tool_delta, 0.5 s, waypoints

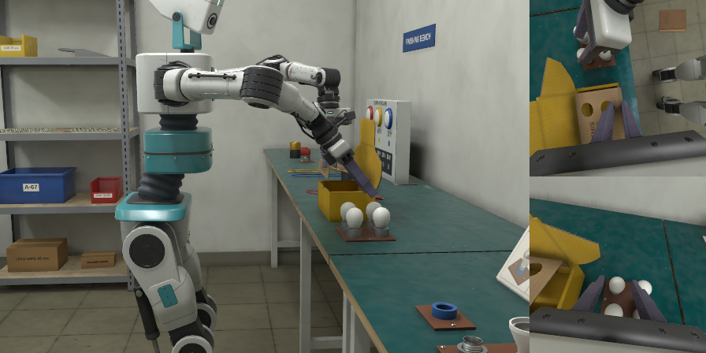R 287 277 1561, 62 79 4, 6 0 -100, 63. L 196 225 1726, 1 98 -17, -100 0 -6, 18. Base. Camera 393, 0 15 99, 100 0 0

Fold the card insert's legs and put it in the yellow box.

R500500500500500500500 L492493545500501501498 B500500500
